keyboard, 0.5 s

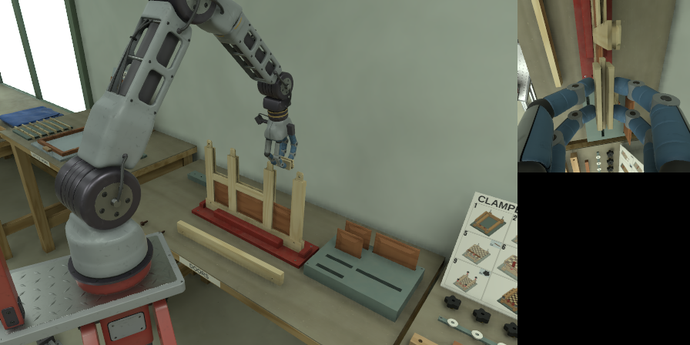R 79 516 1099, 12 99 12, 63 -17 76, 15, tips 19 -16 146, 18 16 146, -18 15 146, -18 -16 146. Base. Camera 872, 0 45 89, 100 -1 0

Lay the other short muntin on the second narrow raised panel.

> d13 f6 w21 x15
